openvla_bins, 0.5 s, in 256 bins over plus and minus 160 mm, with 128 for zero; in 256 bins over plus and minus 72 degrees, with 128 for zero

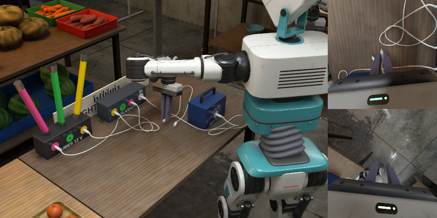R 668 -273 1984, 0 84 54, 98 11 -16, 30. L 8 39 1861, -6 94 34, -79 -26 56, 11. Base. Camera 1068, 0 -84 -54

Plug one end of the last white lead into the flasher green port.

128 128 128 128 128 128 59 90 102 121 130 174 160 0 128 128 128
